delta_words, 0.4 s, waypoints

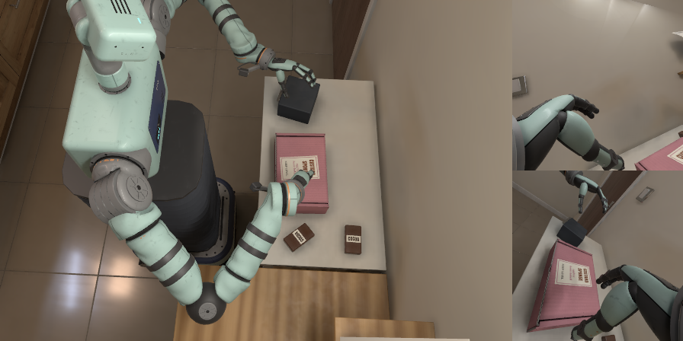R 114 1080 393, 1 100 3, 62 -2 78, 75, tips 13 -5 104, 18 83 105, 4 83 105. L 130 1043 686, 50 60 -63, -77 63 0, 75, tips 13 5 104, 17 -83 105, 3 -83 105. Base. Camera 1250, 0 92 38, 100 -1 0

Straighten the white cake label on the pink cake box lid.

R left 1 up 30 near 66 cw 6 open 1t500500500i500500500m500500500 L right 0 tipaway 0 close 1t500500500i500500500m500500500 B500500500
